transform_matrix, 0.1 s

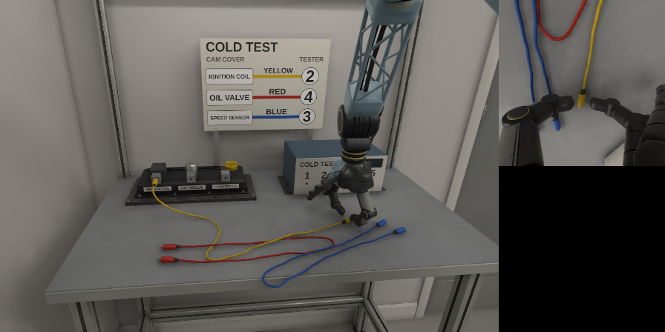R 666 -266 22, 1 -7 -100, 100 -6 2, 24, tips 0 -25 158, 30 125 157, 0 22 160, -30 122 159. Camera 162 384 498, 77 -50 -39, -54 -84 1
matrix: 0.056 0.998 0.014 0.666 0.996 -0.055 -0.073 -0.266 -0.072 0.018 -0.997 0.022; gripper: 0.024; thumb: 0.000 -0.025 0.158; index: 0.030 0.125 0.157; middle: 0.000 0.022 0.160; ring: -0.030 0.122 0.159

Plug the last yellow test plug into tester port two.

matrix: 0.007 1.000 0.018 0.666 0.997 -0.005 -0.073 -0.264 -0.073 0.018 -0.997 0.007; ring: -0.030 0.126 0.156
